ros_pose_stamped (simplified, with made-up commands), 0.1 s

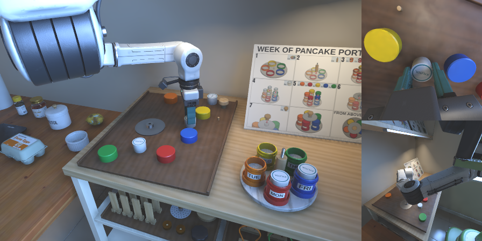R 791 -37 47, -1 0 -100, -89 -46 0, 41. Base. Camera 51 -287 531, 79 31 -54, 33 -94 -5
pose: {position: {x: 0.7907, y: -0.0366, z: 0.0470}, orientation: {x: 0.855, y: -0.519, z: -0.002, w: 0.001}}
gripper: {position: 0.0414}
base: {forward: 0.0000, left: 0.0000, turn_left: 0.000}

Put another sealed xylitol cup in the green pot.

pose: {position: {x: 0.7906, y: -0.0369, z: 0.0531}, orientation: {x: 0.855, y: -0.519, z: -0.002, w: 0.001}}
gripper: {position: 0.0354}
base: {forward: 0.0002, left: 0.0000, turn_left: 0.000}
